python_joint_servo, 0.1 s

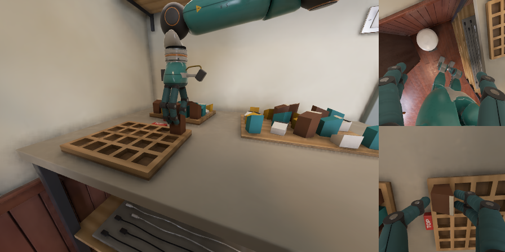R joints 111 62 -86 96 -82 79 105, 533 -171 872, 0 1 -100, -67 74 0, 46, tips 0 -32 146, 12 31 147, -12 31 147. L joints 125 91 -58 135 -51 101 12, 300 220 1073, 1 0 -100, 38 -93 0, 126, tips 0 75 145, 12 -74 147, -12 -74 147. Torso joints 407. Base. Head -26 20. Camera 183 -41 976, 85 -41 -34, -44 -90 0
right.servo_j([1.942, 1.083, -1.503, 1.683, -1.435, 1.382, 1.841])
right.gripper.move(0.046)
right.move_thumb(0.000, -0.032, 0.146)
right.move_index(0.012, 0.031, 0.147)
right.move_middle(-0.012, 0.031, 0.147)
left.servo_j([2.180, 1.587, -1.011, 2.364, -0.885, 1.758, 0.201])
left.gripper.move(0.126)
left.move_thumb(0.000, 0.075, 0.145)
left.move_index(0.012, -0.074, 0.147)
left.move_middle(-0.012, -0.074, 0.147)
torso.move(0.407)
base.move(0.000, 0.000, 0.000)
head.move(-0.451, 0.348)

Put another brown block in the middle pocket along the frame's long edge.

right.servo_j([1.949, 1.086, -1.499, 1.683, -1.429, 1.391, 1.840])
right.gripper.move(0.047)
right.move_thumb(0.000, -0.033, 0.146)
